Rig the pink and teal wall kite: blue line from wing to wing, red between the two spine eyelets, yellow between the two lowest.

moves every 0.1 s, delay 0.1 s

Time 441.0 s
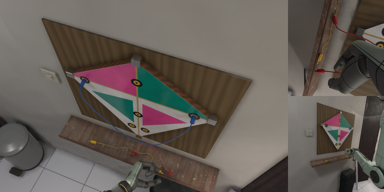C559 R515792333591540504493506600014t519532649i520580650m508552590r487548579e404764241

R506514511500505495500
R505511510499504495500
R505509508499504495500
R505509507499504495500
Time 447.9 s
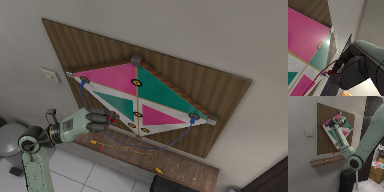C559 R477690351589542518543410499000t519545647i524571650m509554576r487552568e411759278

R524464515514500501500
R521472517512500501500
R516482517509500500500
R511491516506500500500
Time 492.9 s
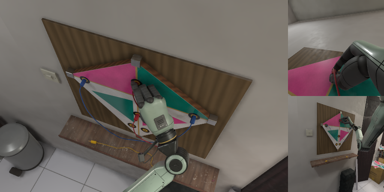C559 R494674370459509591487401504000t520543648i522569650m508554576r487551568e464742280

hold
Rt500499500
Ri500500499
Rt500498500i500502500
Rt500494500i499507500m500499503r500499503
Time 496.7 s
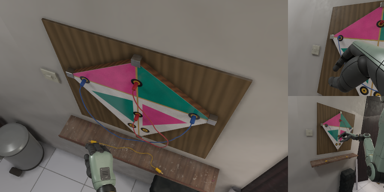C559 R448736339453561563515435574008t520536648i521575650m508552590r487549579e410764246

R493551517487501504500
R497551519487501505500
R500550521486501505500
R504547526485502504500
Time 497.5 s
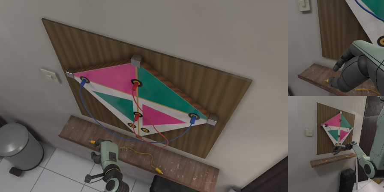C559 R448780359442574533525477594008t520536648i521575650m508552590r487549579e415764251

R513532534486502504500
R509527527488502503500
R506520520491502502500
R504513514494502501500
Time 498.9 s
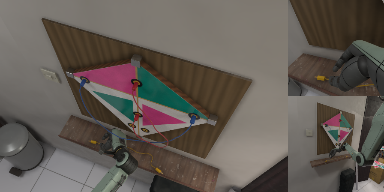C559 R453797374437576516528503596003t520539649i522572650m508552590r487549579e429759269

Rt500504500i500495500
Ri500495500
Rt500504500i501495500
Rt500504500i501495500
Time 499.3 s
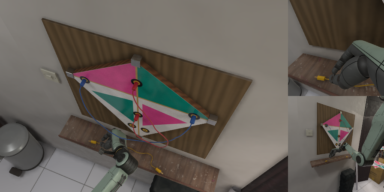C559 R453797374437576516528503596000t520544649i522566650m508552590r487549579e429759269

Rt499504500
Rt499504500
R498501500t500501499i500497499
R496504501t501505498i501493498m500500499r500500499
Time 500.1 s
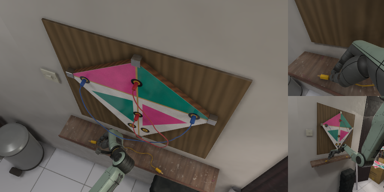C559 R448803376436576515527503596000t519546649i522561650m508552586r487549576e428760269

R480513506500501500500m500500498r500500499
R473505510
R468501513500502500500t501507498i501495498
R467500515500503501500t501512496i502489496m500500498r500501498
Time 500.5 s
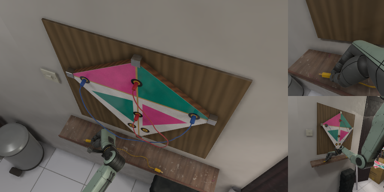C559 R437807380436576516528504596000t519546649i523561650m508552584r487549575e424761268

R468500516500503501500t501509497i502492497m500500496r500500497
R469500516501503500500t501508498i501494498r500500497
R468500516501503501500m500501497r500501497
R467500515500503501500t500510498
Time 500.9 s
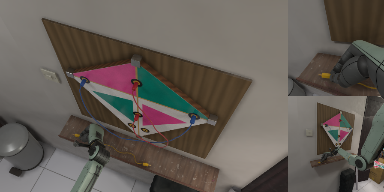C559 R423807388437575519533504594000t520545649i523559649m508553580r487549572e420761268

R467500515500503500500t501510498
R468500515501502500500
R470500513i501494498
R474500511t501510497i501493498
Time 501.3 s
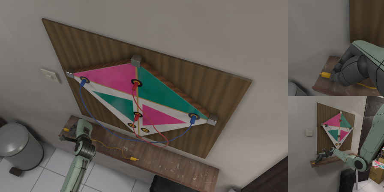C559 R409807395437575521536504593000t519546650i523560650m508554579r487551570e416761269

R479500509500501500500
R484500506
R489500504
R493500502
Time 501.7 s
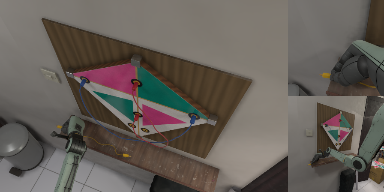C559 R400807398437575521536504593000t519547649i523561650m508554579r487551570e414761272

R497500501t501510497i502490496m500500499
Rr500501499
Ri501493498
Rt501510497m500500498r500501498
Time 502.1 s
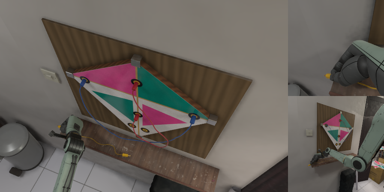C559 R399807399437575522536504593000t519548649i523561650m508554578r487551570e414761272

Rt501510497i501492497
Rt501507498i501493498m501500500r500499500
Rt501499499i500501499m500499505r500498505
Rt500490500i498511500m500500507r500497508
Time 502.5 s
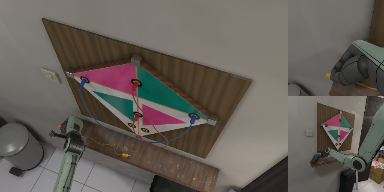C559 R399807399437575522536504593000t519549649i522563651m508553577r487551569e414761272

Rt501487500i498515501m500500507r500497509
Ri498517501m500500508r500499507
Rt500494500i499507499
hold
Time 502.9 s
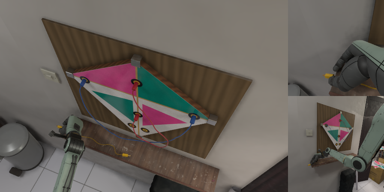C559 R399807399437575522536504593010t520536649i521578652m508553587r487548579e414761272

Rm500500502
hold
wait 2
R499499500500501499500
R498499500499502496500
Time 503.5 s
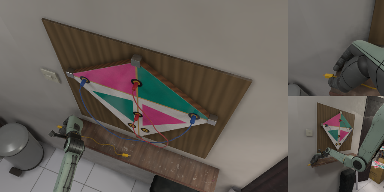C559 R399807399437575522537504593010t519535649i521577650m508553590r487548580e414761272

R496499500498503493500
R495500501498504492500
R494502501498504491500
R495505500497504492500
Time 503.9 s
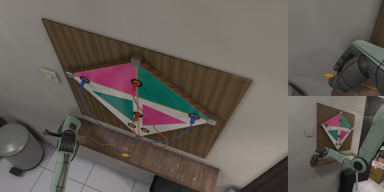C559 R397808399447581523542502591010t519535649i521577650m508553590r487548580e412761271

R496508500498503494500
R498507501499502496500
hold
R500502499
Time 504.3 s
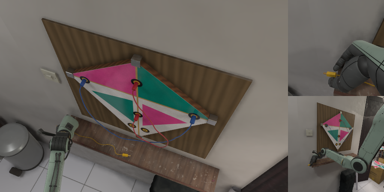C559 R396810399454586523545501589010t519535649i521576650m508553590r487548580e410761272

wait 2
R500500500t500503500i500498500
R499500500t500505500i500497500
R499500500i500496500
Rt500505500i500496500
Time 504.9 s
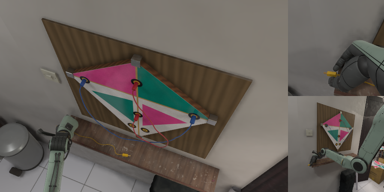C559 R396810399454586522545501589007t520537649i521575650m508553590r487548580e410761271

Rt500504500i501496500
Rt500504500i501496500
Rt500501499i500499499
Rt501506498i501495498m500500498r500500498
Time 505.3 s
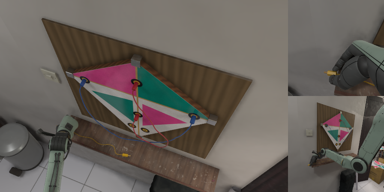C559 R396810399454586522545501589002t519541649i522571650m508553590r487548580e410761271

Rt501511496i501490496m500499496r500500496
Rt501512496i501489496
R500499500t502514496i502487496m500500496r500500496
R499496499500500499500t503521493i504480493m500500496r500500497
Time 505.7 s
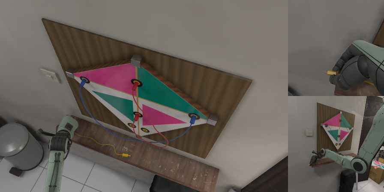C559 R396810399454586522545501589000t519543648i521570649m508552587r487548576e410761271

R499492498501501499500t503522492i504479492m500500496r500500497
R497484497502501498500m500500496r500501497
R495474494502502497500i502479491m500500496r500501497
R493462490503503496500t504522492m500500496r500501497
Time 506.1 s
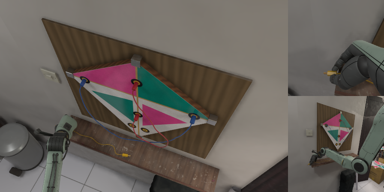C559 R395807398456587524546499589000t519544648i523570650m508552582r487549572e410761270

R491454487504504495500
R490450484504505494500t505522492i504479492m500501497r500501497
R490450481504506494500
R492450479504507493500
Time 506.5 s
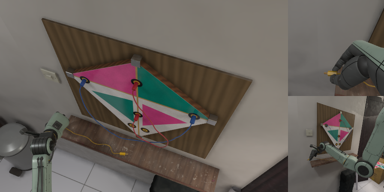C559 R392787393465588532552490585000t518544648i522569649m508553578r487550569e408762264

R493450478503508492500t505522492m500501499r500501499
R493452476502509492500
R495453474501509492500
R497454472500510491500
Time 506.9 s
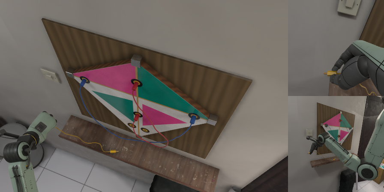C559 R389765383480589540560479577000t519544648i523569650m508554576r487551567e406763261

R499455470500512489500
R502458468500513488500t506522492
R505461467499514488500
R508465467499514488500
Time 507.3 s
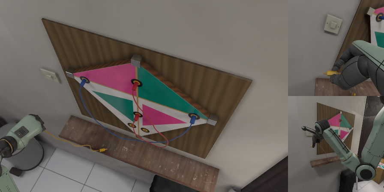C559 R390745370501590544569468565000t519544648i523569650m508554576r487551567e400762265

R511470467499514487500
R515476469499514487500
R518481470499514487500
R522486471499514486500
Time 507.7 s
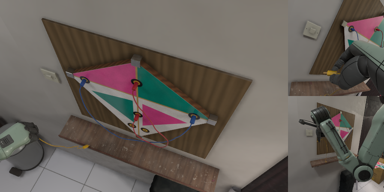C559 R396732355526587541574455549000t519544648i523569650m508554576r487551567e394761267

R525490473499514486500
R530495475500513485500
R534500477501513484500t506522492
R538506480501512484500
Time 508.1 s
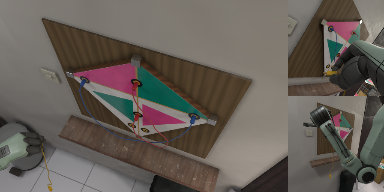C559 R408726342551579533572439534000t520543648i523569650m508554576r487551567e396762263

R542510483502511484500
R545514487503509484500
R547518491503507483500
R548521495503506484500
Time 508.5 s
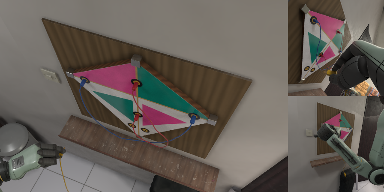C559 R428730334573563525560423521000t521543648i523569650m508554576r487551567e408764249

R548522499504504485500
R546523504505502485500
R544523506504501486500
R542523509504500487500
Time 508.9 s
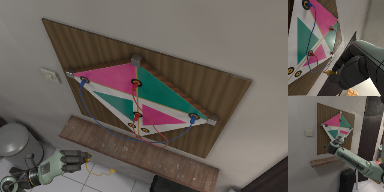C559 R450738333587543523541410512000t521543648i523569650m508554576r487551567e414763233

R542524512504499487500
R542524515504498487500
R541524518504497488500
R540523521504497489500t506523491
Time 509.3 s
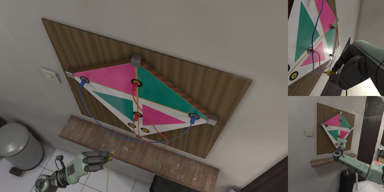C559 R469748338594523525522403507000t521543648i523569650m508554576r487551567e410763231

R539521524504497490500
R537519526504497490500
R533517527503497491500
R528513527503498493500
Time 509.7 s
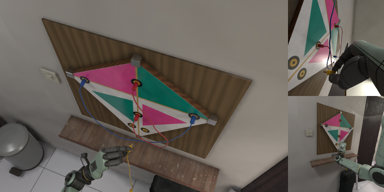C559 R486756348595505530504400502000t522543648i523570650m508554576r487551567e409764245

R520507523502499496500
R513504518501499498500
R507502511
R502500506500500500500
